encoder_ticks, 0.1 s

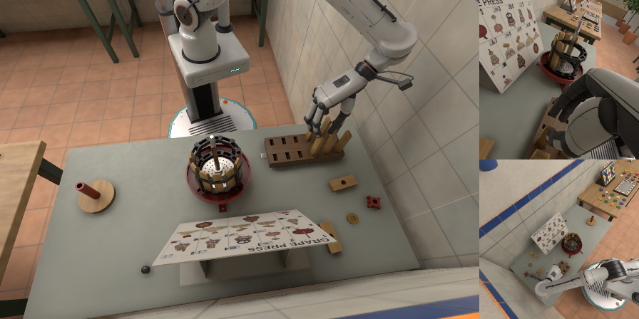R joints -37 46 69 -68 110 119, 643 247 188, 24 -8 -97, -27 -96 1, 25, tips 21 43 177, 34 89 178, 9 90 178, -14 57 94, -30 55 84. Torso joints 501. Base. Camera 945 -193 806, -44 19 -88, 39 92 0
1630,2571,2832,1277,3300,3403,25,21,43,177,34,89,178,9,90,178,-14,57,94,-30,55,84,501,0,0,2048

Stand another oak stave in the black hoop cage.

1631,2569,2834,1280,3297,3404,24,21,44,177,34,89,178,9,88,178,-14,57,94,-30,56,84,501,0,0,2048
